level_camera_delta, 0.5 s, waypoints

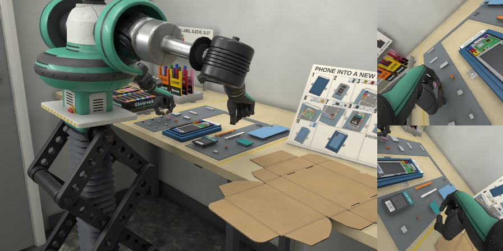R 155 427 1275, 1 100 1, 43 -1 90, 2, tips 17 34 107, 18 60 108, 6 43 75, -10 40 66, -21 39 60. L -101 489 1586, 2 100 4, -74 4 -67, 2, tips 18 -34 106, 19 -58 108, 7 -44 64, -10 -41 58, -22 -41 52. Base. Camera 522, 0 32 95, 100 1 0

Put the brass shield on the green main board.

R500500500500500500501t500499500i500500500m500500500r501500500l500500500 L607498435506500493498t500496498i500503498m500500500r500499499l500500500 B500500500
